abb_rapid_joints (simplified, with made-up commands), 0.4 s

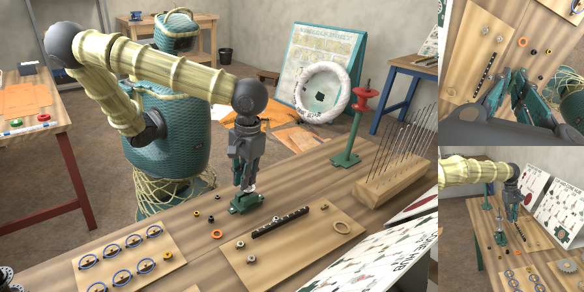R joints 157 29 31 98 -38 -76 122, 699 -230 164, 1 0 -100, -100 -1 -1, 13. Torso joints 275. Base. Camera 1081 -672 622, -63 58 -52, 67 74 0
MoveAbsJ [156.7,29.4,30.8,98.5,-37.7,-76.3,121.6], v10, fine, tool0;
g_MoveTo 13.1;
Set_torso [275.3];
Set_base [0.0,0.0,0.0];

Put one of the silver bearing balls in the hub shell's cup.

MoveAbsJ [148.7,29.9,29.8,95.6,-41.7,-71.0,115.3], v300, fine, tool0;
